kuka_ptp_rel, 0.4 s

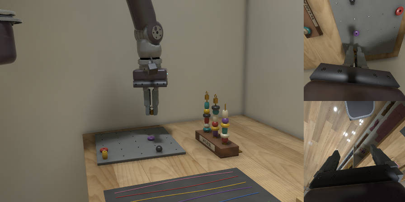R joints -13 4 41 115 0 20 13, 325 -126 221, 0 0 -100, 0 100 0, 94. L joints 71 46 31 83 0 20 42, 190 571 87, 0 0 -100, -92 -39 0, 11. Torso joints 820. Base. Camera 590 -124 291, -49 85 -21, 87 49 -4

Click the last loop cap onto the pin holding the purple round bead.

L: PTP_REL {A1 -7.27, A2 -2.47, A3 -2.35, A4 -0.25, A5 0.26, A6 5.29, A7 -9.03}
L: GRIP(0.0)
